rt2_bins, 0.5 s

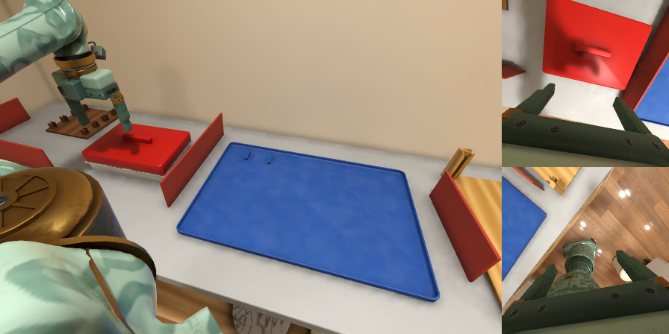R 383 -152 293, 0 0 -100, 0 -100 0, 110. L 189 676 171, 2 0 -100, 61 -79 1, 108. Base. Head 52 40. Camera 145 66 460, 48 60 -64, 78 -62 0

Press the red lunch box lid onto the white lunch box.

0 128 128 128 128 128 128 0 127 127 129 127 129 128 4 128 128 128 128 128
